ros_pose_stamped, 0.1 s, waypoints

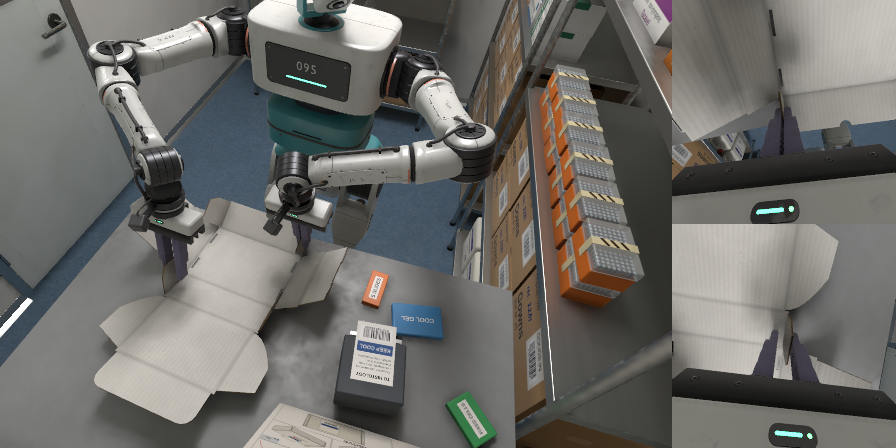R 579 -109 51, 22 0 -98, 2 -100 0, 20. L 392 107 52, -19 -1 -98, 1 -100 0, 2. Base. Camera 906 330 786, -62 -18 -77, -36 93 7
right_pose: {position: {x: 0.5792, y: -0.1085, z: 0.0507}, orientation: {x: 0.994, y: 0.009, z: 0.109, w: 0.000}}
right_gripper: {position: 0.0205}
left_pose: {position: {x: 0.3923, y: 0.1071, z: 0.0522}, orientation: {x: 0.995, y: 0.007, z: -0.098, w: 0.002}}
left_gripper: {position: 0.0024}
base: {forward: 0.0000, left: 0.0000, turn_left: 0.000}

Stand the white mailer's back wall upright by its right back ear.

right_pose: {position: {x: 0.5909, y: -0.1084, z: 0.0541}, orientation: {x: 1.000, y: 0.010, z: 0.012, w: 0.004}}
left_pose: {position: {x: 0.3927, y: 0.1074, z: 0.0522}, orientation: {x: 0.995, y: 0.009, z: -0.103, w: 0.002}}
left_gripper: {position: 0.0004}
base: {forward: 0.0002, left: 0.0001, turn_left: 0.001}
